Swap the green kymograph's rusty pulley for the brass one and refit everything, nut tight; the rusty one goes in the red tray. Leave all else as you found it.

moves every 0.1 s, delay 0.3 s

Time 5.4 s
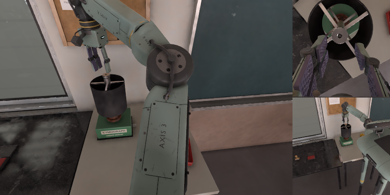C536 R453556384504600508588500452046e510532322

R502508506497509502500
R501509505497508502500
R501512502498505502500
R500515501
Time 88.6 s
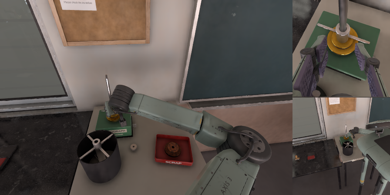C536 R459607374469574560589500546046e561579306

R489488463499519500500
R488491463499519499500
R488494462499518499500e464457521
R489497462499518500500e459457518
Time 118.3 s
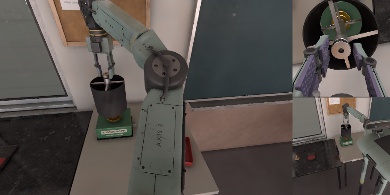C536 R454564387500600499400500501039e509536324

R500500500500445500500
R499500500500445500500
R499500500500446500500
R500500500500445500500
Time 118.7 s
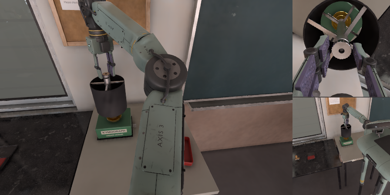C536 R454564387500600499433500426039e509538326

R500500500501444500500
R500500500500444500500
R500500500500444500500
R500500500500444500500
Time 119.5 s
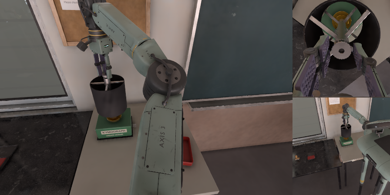C536 R454564387500600500580500440039e509542327

R500500500500449500500
R500500500500459500500
R500501500500494500500
R499501500500530500500
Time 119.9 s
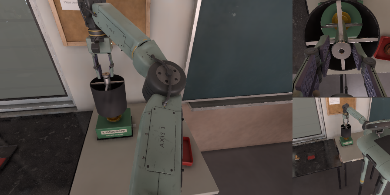C536 R454564387500600501598500518035e509543328

R499501500500548500500
R499501500500553500500
R499501500500556500500
R499501501500555501500
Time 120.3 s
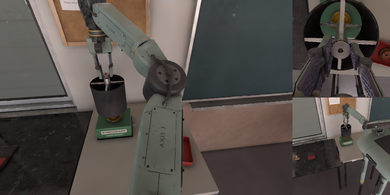C536 R454564387500600501599500511030e509543328

R499501501500555501500
R499501501501556500500e500492496
R499501501501556500500
R499501501500555500500
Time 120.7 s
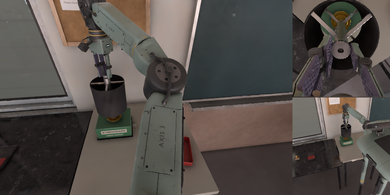C536 R454564387500600500575500434029e509541327

R500501501500557500500
R500501501501556500500
R500501501501556500500
R500501501501556500500
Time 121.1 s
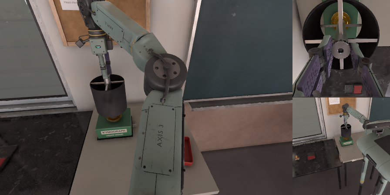C536 R454564387501600500502500400029e508538326

R500501501501556500500
R500501501500554500500
R500501501500556500500
R500501501500556500500
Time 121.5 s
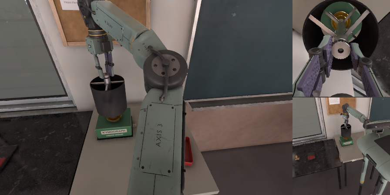C536 R453564387501600499427500432029e509536324

R500501500500556500500
R501501500500555500500
R501501500500555500500e501498500
R500501500500556500500
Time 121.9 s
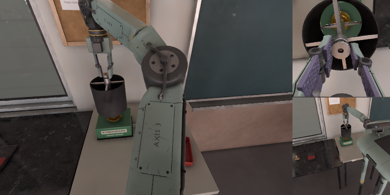C536 R453564387500600499400500509029e508533323

R500501500500555500500e501501501
R500501500500555500500e502503501
R500501500500554500500
R500501500500555500500
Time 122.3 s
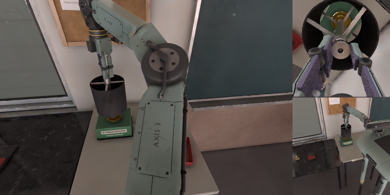C536 R453564388499600500441500580029e509531322

R500501500500552500500
R500501500500546500500
R499501500500529500500
hold
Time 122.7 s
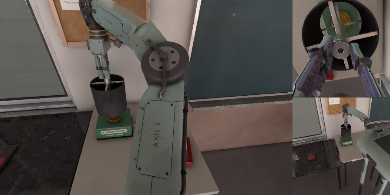C536 R454564388499600500518500598029e509530321

hold
hold
R499501500500479500510
R499501500500458500500
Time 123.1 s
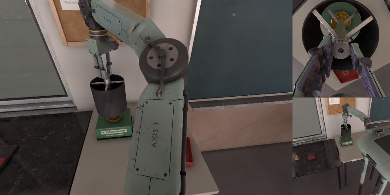C536 R454564388500600500551500586029e508528320

R500500500500449500500
R500499499500446500500
R500500500500446500500
R500501500500446500500
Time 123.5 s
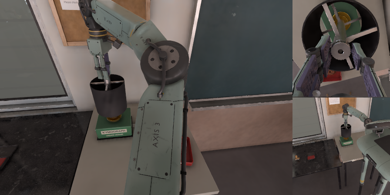C536 R453564387499600500513500599039e509530321

R500500500500445500500
R500500500500444500500
R500500500500445500500
R500500500500444500500
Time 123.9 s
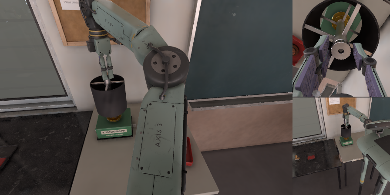C536 R453564387499600500436500577039e509533323

R500500500500444499500
R500500500500444500500
R500500500500445500500
R500500500500445500500
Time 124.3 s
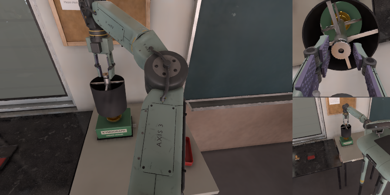C536 R454564387500600499400500504039e509536324

R500500500500445500500
R500500500500445500500
R500500500500444500500
R500500500500445500500
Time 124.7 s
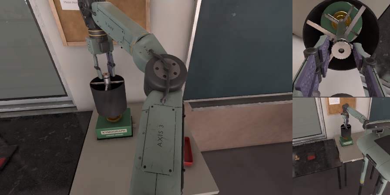C536 R453564387500600499430500429039e509538326

R500500500500445500500
R500500500500445500500
R499501500500445500500
R500501500500445500500
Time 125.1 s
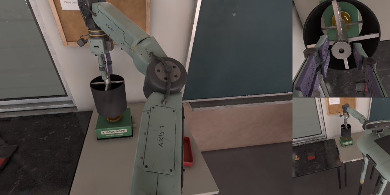C536 R454564387500600500506500400039e509540327

R500500500500445500500
R500499500500444500500
R500500500500446500500
R500501500500445500481e501499500
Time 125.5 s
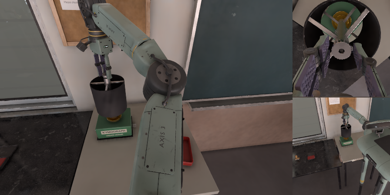C536 R454564387500600500579500438039e509542328

R500500500500448500500
R500499500500457500500
R500500500500490500500
R500501500500525500500
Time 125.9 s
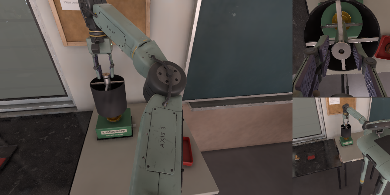C536 R453564387499600500599501515039e509543328

R500500500500545500500
R500500500500553500500
R499500500500555500500
R499500500500554500500
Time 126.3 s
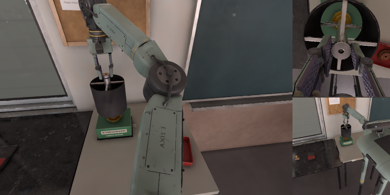C536 R454564387499600500599501514030e509543328

R499500500500555500500
R499500501500555500500
R499500501501555500500
R499500501501554500500
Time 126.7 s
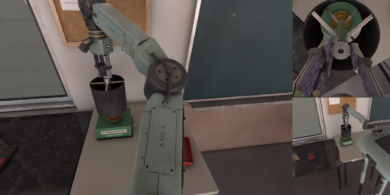C536 R454564387500600500577500436029e509541327

R500500501500556500500
R500500501500556500500
R500500501501556500500
R500500501501555500500
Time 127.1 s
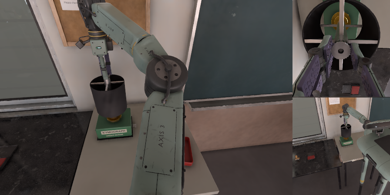C536 R454564387501600500505500400029e509539326

R500500501500556500500
R500500501500556500500e499490494
R500500501501556500500
R500500501501556500500
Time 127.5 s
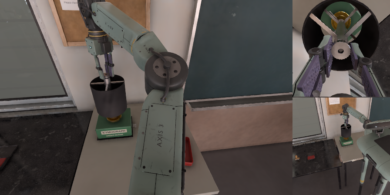C536 R453565387501600499429500429029e509537325

R500500500500555500500
R500500500500555500500
R500500500500556500500e500500500
R500500500500556500500
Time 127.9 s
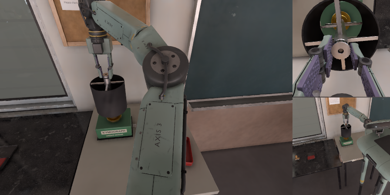C536 R453565387500600500400500505029e509533323

R500500500500556500500e500499500
R500500500500555500500e501503502
R500500500500556500500
R500500500500555500500
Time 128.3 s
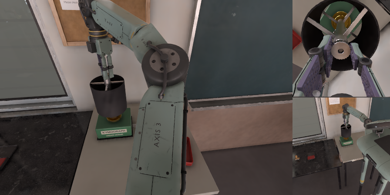C536 R453564387500600500437500578029e509532322

R500500500500550500500
R500500500500543500500
R499500500500526500500
hold
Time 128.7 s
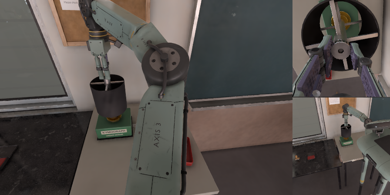C536 R454565388500600500514500599029e509531321

hold
hold
R499500500500481500510
R499500500500461500500
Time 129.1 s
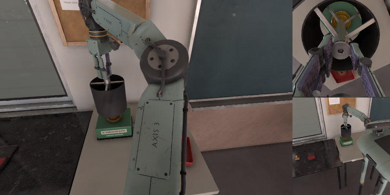C536 R454565387500600500545500589029e508529320

R499500500500451500500
R501500500500446500500
R501500500500446500500
R500500500500445500500
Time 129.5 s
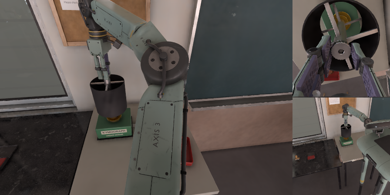C536 R453565387500600500508500600036e509530321

R500500500500446500500
R500500500500444500500
R500500500500445500500
R500501500500445500500
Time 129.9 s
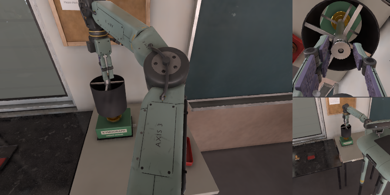C536 R453564387500600500433500574039e509534323

R500500500500444499500
R500500500500445499500
R500500500500444500500
R500500500500446500500
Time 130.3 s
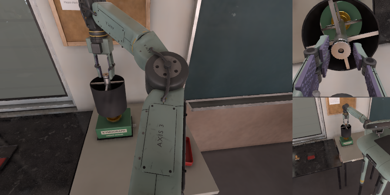C536 R454565387500600500400500500039e509537325

R500500500500446500500
R500500500500445500500
R500500500500445500500
R500500500500445500500
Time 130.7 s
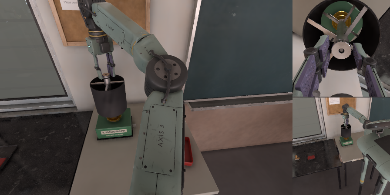C536 R453564387501600500433500425039e509539326

R500500500500444499500
R500501500500446499500
R499500500500445500500
R500500500500444500500
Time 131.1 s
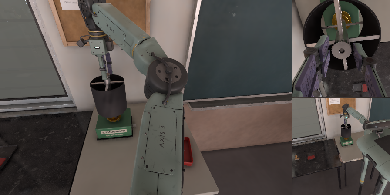C536 R454564387500600500511500401039e509541327

R500500500500445500500
R500500500500445500481
R500500500500450500500
R500500500500459499500
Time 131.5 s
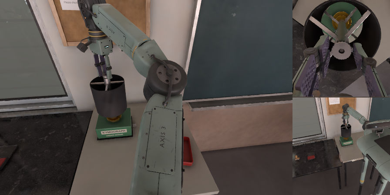C536 R454565387500600501581501441039e509543328

R500500500500491499500
R499500500500524500500
R499500500500544500500
R499500500500552500500
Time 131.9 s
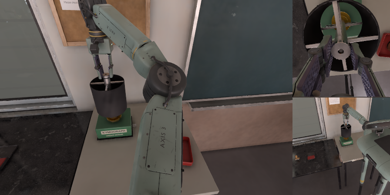C536 R454564387500600501600500501030e509544328

R499500500500555500500e500492496
R499500500500554500500
R499500500500555501500
R499500500501556500500
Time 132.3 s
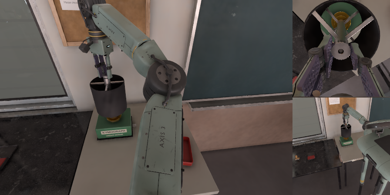C536 R454565387501600500579500439029e509543328

R499500501501556500500
R499500501500556500500
R499500501501555500500
R499500501501555500500
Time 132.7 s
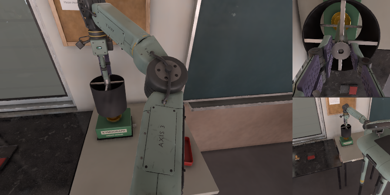C536 R454565387501600500508500400029e509540326

R499500501501555500500
R500500501501555500500
R500500501501556500500
R500500501501555500500
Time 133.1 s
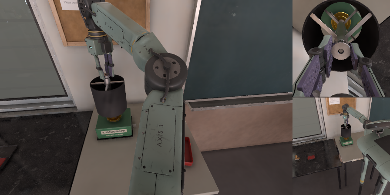C536 R454565387501600499432500427029e509538325

R500500501500555500500
R500500501500555500500
R500500501500555500500
R500500501500555500500
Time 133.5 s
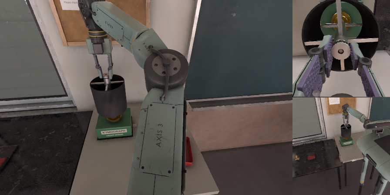C536 R453565387500600499400500502029e509535324

R501500501500549500500
R501500500500542500500e501501501
R500500500500526499500
hold
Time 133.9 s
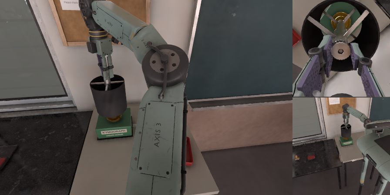C536 R453565387499600499432500574029e509532322

R499500499500502500500
hold
hold
R499500499500511500500
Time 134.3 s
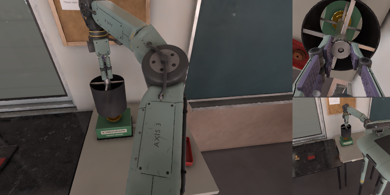C536 R454565388500600500458501591029e509532322

R499500499500521500500
R498500499500525501500
R498500500500525501500
R498500500500517500500
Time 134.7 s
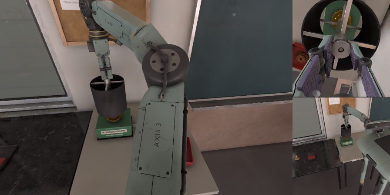C536 R454565387500600500469500595029e509532322

R500500500
hold
hold
R501500500500512500500
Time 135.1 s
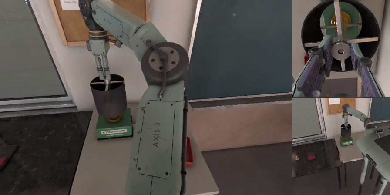C536 R453565387500600500495500600029e509531321

R501500500500523500500
R500500499500527500500
R500500499500525500500
R499500500500515500500
R499500500500505500500
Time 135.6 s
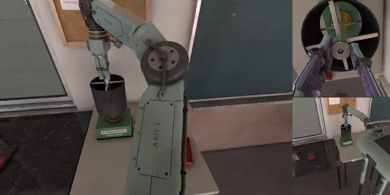C536 R454565388500600500512500599029e509530321

hold
hold
R498500500500500501517
hold
